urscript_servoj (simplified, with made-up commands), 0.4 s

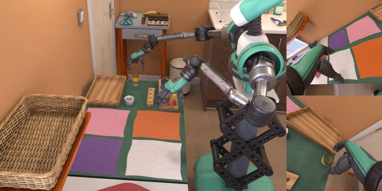R joints 71 46 -69 73 57 -55 29, 660 -288 899, 0 0 -100, 100 1 0, 70, tips 15 4 124, 24 89 125, 6 89 125, -10 40 66, -22 39 60. L joints 27 77 -11 135 55 -89 61, 426 305 1034, 0 0 -100, -95 -30 0, 96, tips 15 12 123, 21 -106 124, 4 -106 125, -13 -107 122, -28 -104 102. Torso joints 275. Base. Camera 437 1499 1782, 8 -85 -52, -99 -10 1
right: servoj([1.2471, 0.8022, -1.2119, 1.2683, 0.9875, -0.9518, 0.5119])
right: rq_move(69)
right: set_thumb([0.015, 0.004, 0.124])
right: set_index([0.024, 0.089, 0.125])
right: set_middle([0.006, 0.089, 0.125])
right: set_ring([-0.010, 0.040, 0.066])
right: set_little([-0.022, 0.039, 0.060])
left: servoj([0.4677, 1.3389, -0.1986, 2.3561, 0.9600, -1.5580, 1.0680])
left: rq_move(0)
left: set_thumb([0.015, 0.012, 0.123])
left: set_index([0.021, -0.106, 0.124])
left: set_middle([0.004, -0.106, 0.125])
left: set_ring([-0.013, -0.107, 0.122])
left: set_little([-0.028, -0.104, 0.102])
set_torso([0.275])
set_base([0.000, 0.000, 0.0000])

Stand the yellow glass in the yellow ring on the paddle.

right: servoj([1.2130, 0.7697, -1.2175, 1.2086, 0.9621, -0.8934, 0.5053])
right: rq_move(68)
right: set_index([0.023, 0.090, 0.125])
right: set_little([-0.021, 0.039, 0.060])
left: servoj([0.4670, 1.3391, -0.1983, 2.3552, 0.9608, -1.5570, 1.0675])
set_base([0.000, 0.000, -0.0002])
